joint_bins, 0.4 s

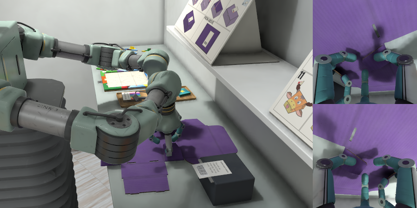R joints 77 23 -81 90 -131 98 126, 545 -48 784, 7 19 -98, 0 98 19, 44, tips 0 -31 133, 26 15 133, -26 15 133. L joints 69 21 -68 89 -144 111 114, 546 52 783, 6 -19 -98, 3 98 -19, 44, tips 0 31 134, 26 -15 133, -26 -15 133. Torso joints 254. Base. Camera 381 -949 1386, 13 89 -44, 99 -14 1

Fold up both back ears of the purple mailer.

125 128 127 126 127 125 128 80 128 128 128 128 128 128 128 128 128 125 128 128 127 127 125 128 80 128 127 127 128 128 128 128 128 128 128 128 128 128
